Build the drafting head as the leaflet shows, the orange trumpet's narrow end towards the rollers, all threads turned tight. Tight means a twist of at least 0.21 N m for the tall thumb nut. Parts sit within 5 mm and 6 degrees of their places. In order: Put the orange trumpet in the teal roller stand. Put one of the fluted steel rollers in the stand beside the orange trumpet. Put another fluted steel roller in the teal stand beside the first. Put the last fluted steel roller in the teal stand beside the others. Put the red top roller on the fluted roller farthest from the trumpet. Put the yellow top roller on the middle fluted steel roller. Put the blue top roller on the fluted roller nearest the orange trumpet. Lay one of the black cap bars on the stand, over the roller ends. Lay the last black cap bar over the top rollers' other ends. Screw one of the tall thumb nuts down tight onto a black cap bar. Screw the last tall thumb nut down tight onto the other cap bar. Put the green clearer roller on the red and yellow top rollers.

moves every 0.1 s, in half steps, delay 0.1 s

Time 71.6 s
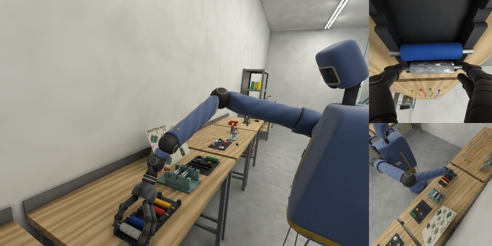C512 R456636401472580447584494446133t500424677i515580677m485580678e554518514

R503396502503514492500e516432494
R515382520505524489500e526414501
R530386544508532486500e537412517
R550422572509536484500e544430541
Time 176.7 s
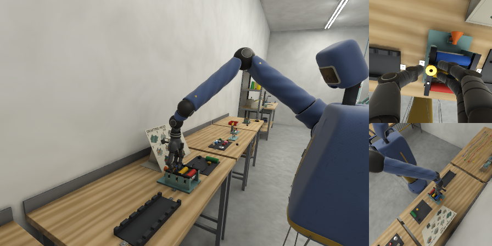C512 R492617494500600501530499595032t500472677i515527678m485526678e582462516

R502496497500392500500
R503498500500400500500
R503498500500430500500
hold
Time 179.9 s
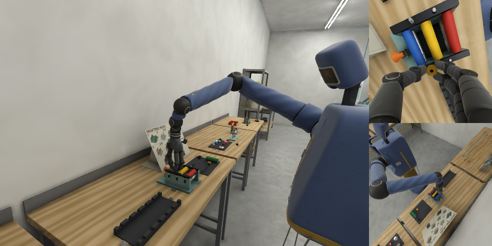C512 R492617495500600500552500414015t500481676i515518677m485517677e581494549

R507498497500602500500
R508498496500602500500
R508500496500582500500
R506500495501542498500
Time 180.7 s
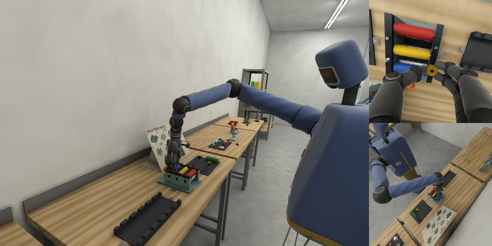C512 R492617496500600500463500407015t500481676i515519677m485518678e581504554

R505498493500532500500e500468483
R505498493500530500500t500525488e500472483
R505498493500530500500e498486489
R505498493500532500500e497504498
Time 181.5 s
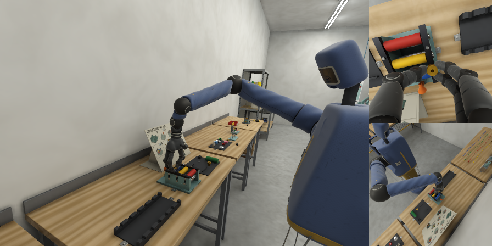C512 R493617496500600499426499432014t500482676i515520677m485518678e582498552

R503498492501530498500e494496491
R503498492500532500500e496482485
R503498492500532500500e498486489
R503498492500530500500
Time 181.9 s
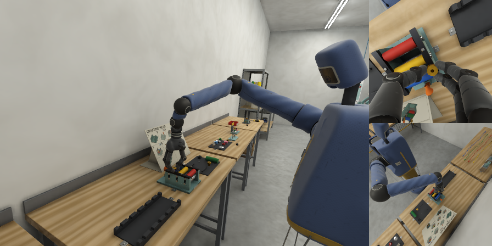C512 R493617495500600500413500452014t500482676i515520677m485518678e582497551

R502498494500530500500
R502498494500532500500
R502498494501532498500
R502498494501532498500e494510498
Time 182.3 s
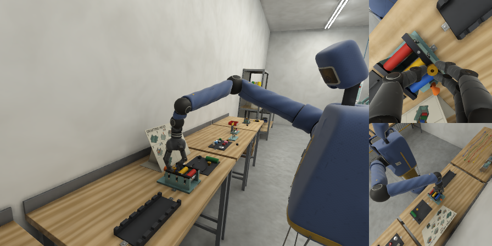C512 R493617495499600500403499476014t500482676i515520677m485518678e582499552

R502498494500532500500e496494492
R502498494500532500500e498480486
R502498494500532500500
R501498496500532500500t500524488m500478491
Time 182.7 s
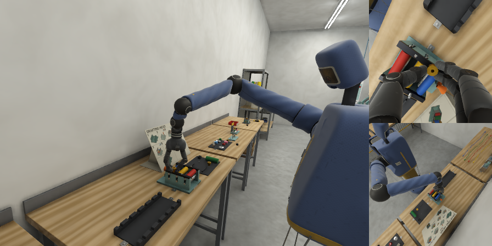C512 R493617495500600500400500496015t500482676i515519677m485519678e582497551

R500498497500526500500
R501498498500516500500
R501498498500500500500
hold
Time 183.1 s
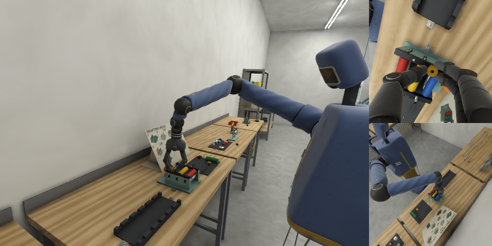C512 R493617494499600500401499514014t500482675i515517677m485520678e582498552

hold
hold
hold
R501498498501498498500t500521490i500484494m500478492
R500498500501496498500t500510496i500493498m500490497
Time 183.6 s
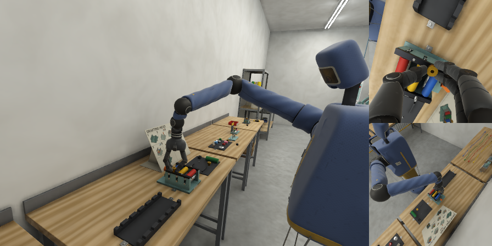C512 R493617494499600500401499511014t500482675i515518677m485520678e582498552

R500498500501484498500t500499500i500501500m500501500
R500498500500466500500t500498500i500502500m500502500
R500498500500436500500t500497500i500502500m500503500e498480486
R500498500500410500500t500497500i500503500m500504500
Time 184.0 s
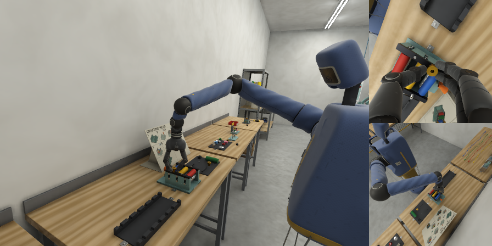C512 R493617495500600500400500494019t500480676i515520678m485522678e581497551

R498498499500396500500t500494500i500505500m500505500e498464474
R498498499500394500500i500505500
R498496499500394500500t500495501m500502500
R500496497500396500500i500502500e498464472
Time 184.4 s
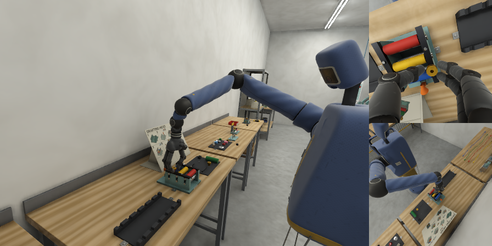C512 R493617495500600500430500429030t500474676i515526678m485527678e582490546

R500498497500396500500
R500496497502402501500
R501498498502438501500
R500498497500476500500e497494490
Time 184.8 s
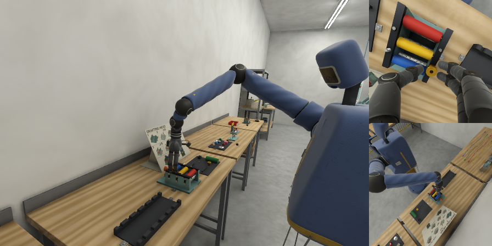C512 R493617495500600500493500400032t500472677i515527678m485527678e582482541

hold
hold
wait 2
R501496496
hold
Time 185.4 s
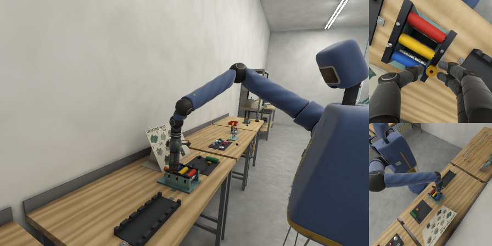C512 R493617495500600500497500400032t500472677i515527678m485527678e582481539

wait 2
R501498498t500506500i500495500m500494500
R501498498500502500500
Rt500506500m500494500
R500498497500502500500t500506500i500495500m500494500
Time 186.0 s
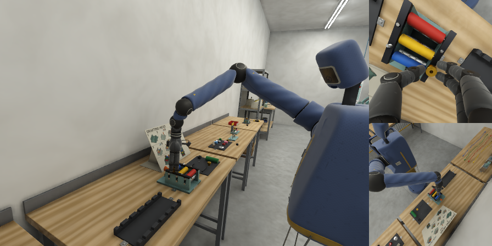C512 R493617495500600500496500400023t500477677i515523678m485522678e582481540

R500498497500502500500t500501500i500495500m500494500
R500498497500504500500i500495500m500499499
R501498498500506500500i500495500
R501498498500508500500t500503499i500499500m500497499
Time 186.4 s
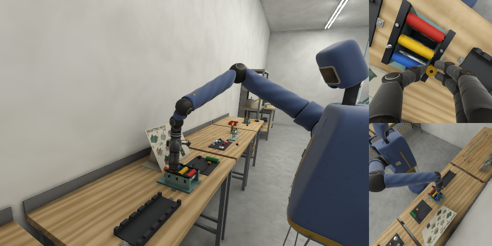C512 R493617495500600500494500400019t500478677i515518678m485521679e582481540

R501498498500512500500t500513495i500493497m500488496
R501498498500516500500t500520491i500487494m500482494
R502498497500524500500t500521491i500486494m500481493
R502498497502530501500t500521491i500486494m500480493
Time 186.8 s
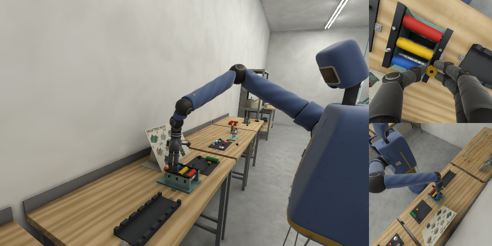C512 R493617495500600499485499401015t500481676i515517677m485520678e583482541

R501498496502534501500t500523490i500484494m500478492e495514504
R500496497500532500500t500525488i500483493m500476490
R500496497501524498500t500527488i500483493m500475490
R500498497501518498500
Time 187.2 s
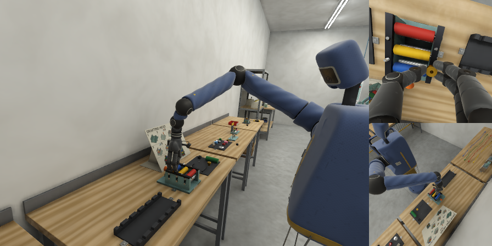C512 R493617495500600500464499407015t500481676i515515677m485520678e583484543

R500496497500514500500
R500496497500512500500
R498498499500512500500
R498498499500512500500t500526487m500473489
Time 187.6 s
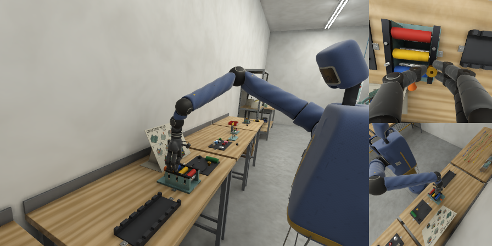C512 R493617495500600500456500410014t500481676i515514677m485521679e582485544

R498498499500512500500
R498498499502512501500
R498496499502512501500
R498496499501512498500
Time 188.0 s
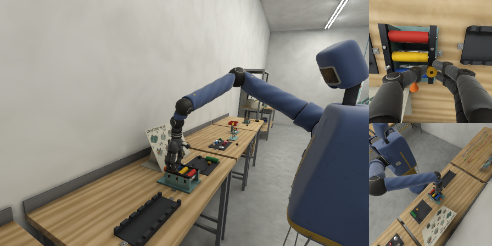C512 R493617495499600500449500414013t500481676i515513677m485521679e582487545

R498498499501512498500
R498496499500514500500
R498496499500520500500e498508503
R498496499500526500500
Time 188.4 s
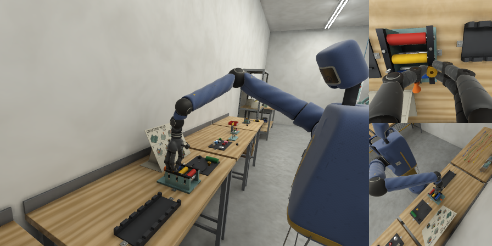C512 R493617495500600500441500419013t500481676i515513677m485521679e582488545

R498496499500524500500
R498496499502518501500i500487494m500472488
R497496500503514500500
R497496500501514498500
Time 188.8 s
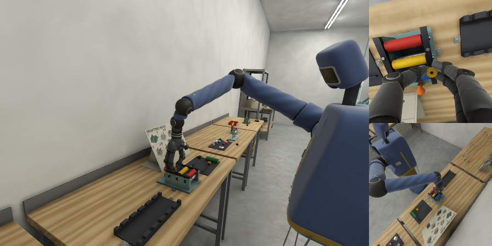C512 R493617495499600500430500428012t500481676i515512676m485521679e582489546

R500498497500496500500
Ri500489495
hold
R500498497500502500500
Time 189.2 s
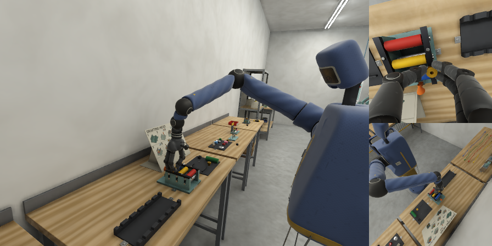C512 R493617495500600500431500427012t500482676i515512676m485521679e582489546

hold
Rt500515494i500494497m500484494
R500496497t500501500i500499500m500498500
R500494497t500499500i500501500m500501500
R500494497t500497500i500502500m500502500
Rt500497499i500504499m500503499
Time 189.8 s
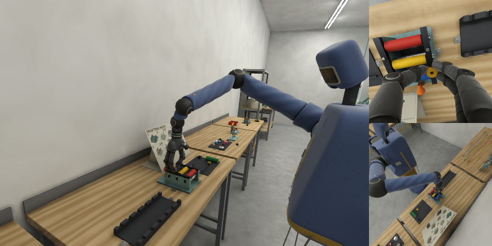C512 R494617495499600500431499428015t500480676i515513677m485523680e582489547

R500494497t500493500i500511500m500506499
R501484498t500491500i500515501m500507499
R503466500t500494500i500516501m500504499
R514452512500496500500t500497500i500507501
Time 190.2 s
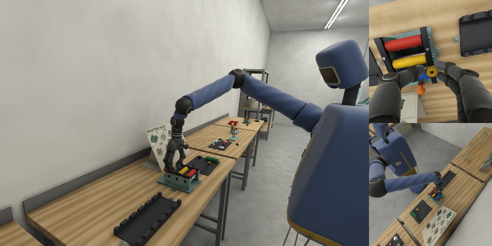C512 R493616495500600500431500428029t500473676i515522677m485528679e583489547

R532446535500490500500m500499500e542462520
R555456561500478500500e561460538
R571476580500464500500e574468552
R579496593501452498500e578478560
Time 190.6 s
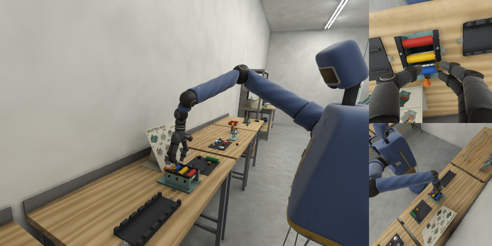C512 R499606502499600500436499423036t500471676i515529678m485529678e592481551

R581506594501444498500e578482555
R580506591501438498500e577480550
R579506590501434498500e580480546
R580504591501430498500e581488548
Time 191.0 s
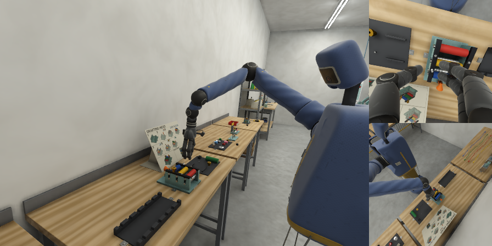C512 R516607522499600500471500404036t500470676i515529678m485529678e609476563

R580506591501428498500e585514563
R581506594501428498500e590536573
R581506594501430498500e590542571
R579510593501434498500e591550569
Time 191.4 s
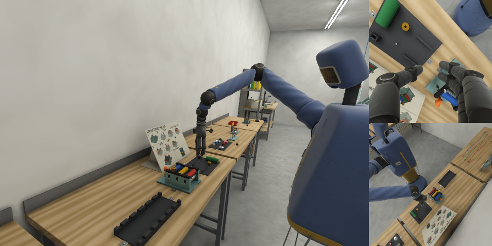C512 R532608542499600500521500402036t500470676i515529678m485529678e628477576

R580514591501436498500e589542558
R571532580501444498500e575548550
R555552561501452498500e551564546
R537570538501464498500
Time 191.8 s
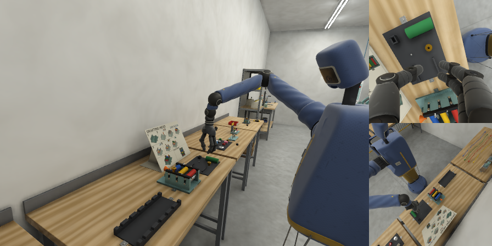C512 R548612561499600499562500421036t500470676i515529678m485529678e647485589

R516568519503476500500
R503548502503486500500
R501520496
R501502496
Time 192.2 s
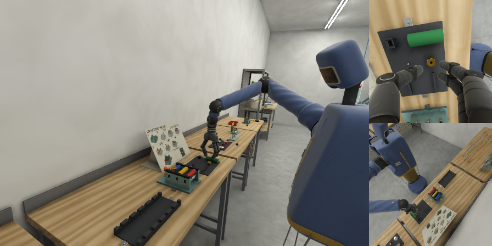C512 R553626567500600500576500435036t500470676i515529678m485529678e649495594

hold
hold
R500512500e502530511
R500526500e503550520
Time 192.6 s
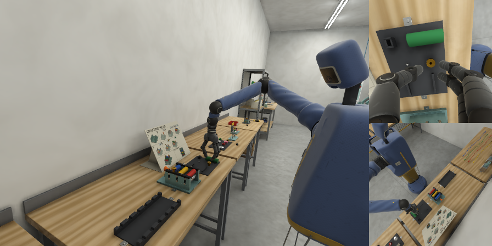C512 R553626567500600500576500435036t500470676i515529678m485529678e649496594

R502538501e499552519
R502538501
R503536500
R501526498
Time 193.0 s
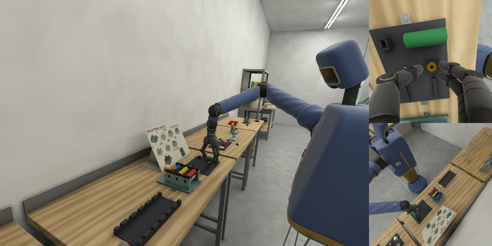C512 R553634568500600500576500435036t500470676i515529678m485529678e648504597

R501512498
hold
R501498498
hold
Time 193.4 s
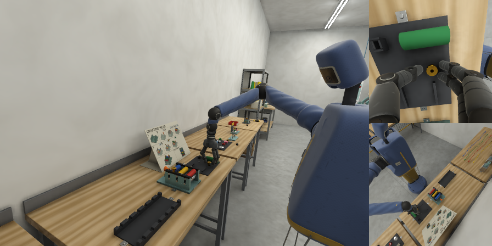C512 R553638568500600500576500435036t500470676i515529678m485529678e648506597

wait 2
Rt500507501i500493501m500491500
Rt500511501i500489501m500488500
Rt500511500i500488500m500488500
Rt500504500i500496500m500497500
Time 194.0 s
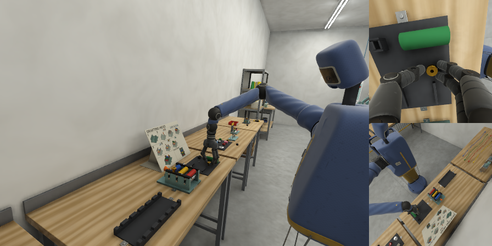C512 R553638568500600500576500435021t500478677i515522679m485521678e648507597

Rt500505497i500497498m500496498
Rt500512494i500492496m500491495
Rt500514494i500491496m500489495
Rt500514495i500490497m500488496
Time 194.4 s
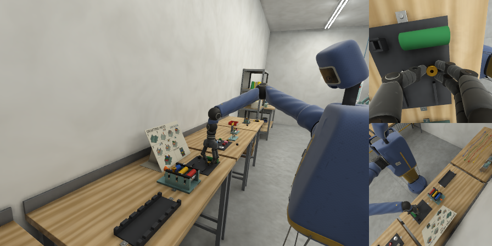C512 R553638568500600500576500435017t500480676i515519678m485520678e648507597

Ri500490497
Rm500488496
hold
hold
R500478497
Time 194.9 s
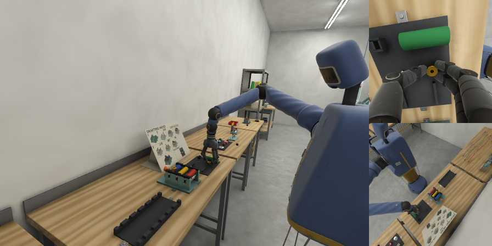C512 R553638568500600500576500435016t500481676i515519678m485520678e648507597

R500456497500496500500
R501428496500478500500e516460492
R501410496500456500500e516446484
R496396492502434501500t500515494i500489496m500486495e515434479
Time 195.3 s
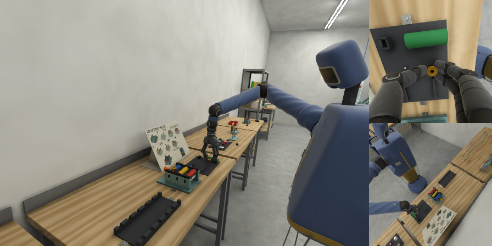C512 R553628568500600500583500444016t500481676i515519678m485520678e651498595

R489394488502418501500t500517493i500487495m500484494e507432473
R474408474503410500500t500519492i500486495m500482494e486436468
R460430457501408498500e462446463
R447458443501410498500e443460462
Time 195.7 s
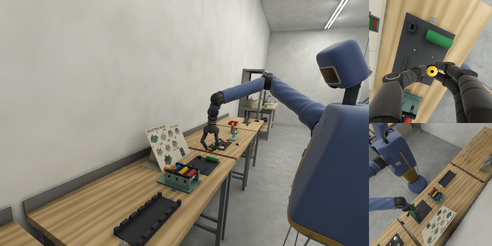C512 R551610566499600501600501491015t500481676i515519677m485519678e651487591

R441476439503408500500m500483493e436468462
R443492438503408500500e430478463
R443494438501408498500e432478462
R443496438501408498500e431480459
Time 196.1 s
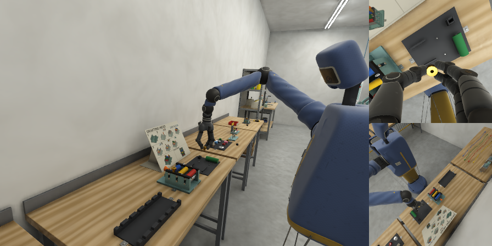C512 R538604552499600502580499561015t500481676i515518677m485519678e635478580

R440496436502408501500e433480456
R440496433503408500500e433480453
R438496432503408500500e429480448
R433498428503408500500e427482441
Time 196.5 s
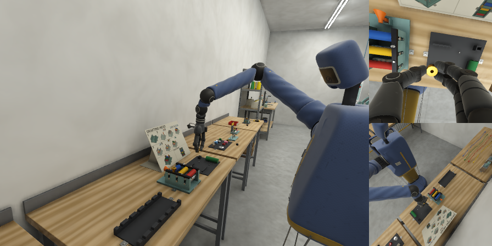C512 R527604541499600503533498594015t500481676i515518677m485519678e624474572

R430500426503410500500e424484434
R431508424501420498500e421494435
R435516429501432498500
R454532451502456501500
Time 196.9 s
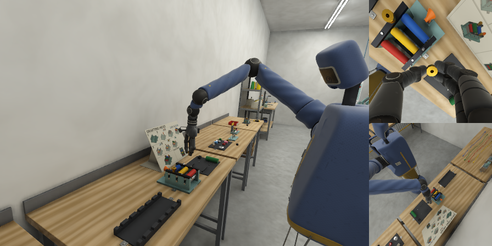C512 R513605526499600504471496596015t500481676i515518677m485519678e608470557

R477538474502480501500
R496526492499494502500
hold
R502498497t500517493i500488496m500484494
